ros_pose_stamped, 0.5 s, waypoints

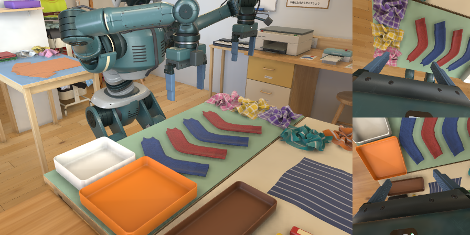R 527 -233 285, 0 0 -100, 0 100 0, 110. L 431 211 288, 0 0 -100, 0 -100 0, 110. Base. Camera 1040 -816 565, -62 66 -42, 73 69 -1
right_pose: {position: {x: 0.5269, y: -0.2333, z: 0.2851}, orientation: {x: 0.000, y: 1.000, z: 0.000, w: 0.000}}
right_gripper: {position: 0.1100}
left_pose: {position: {x: 0.4312, y: 0.2113, z: 0.2878}, orientation: {x: 1.000, y: 0.000, z: 0.000, w: 0.000}}
left_gripper: {position: 0.1100}
base: {forward: 0.0000, left: 0.0000, turn_left: 0.000}

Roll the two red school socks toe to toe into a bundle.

right_pose: {position: {x: 0.5009, y: -0.2115, z: 0.2791}, orientation: {x: -0.036, y: 0.999, z: -0.001, w: 0.000}}
right_gripper: {position: 0.1040}
left_pose: {position: {x: 0.4451, y: 0.1785, z: 0.2820}, orientation: {x: 0.999, y: -0.040, z: 0.000, w: 0.000}}
left_gripper: {position: 0.1040}
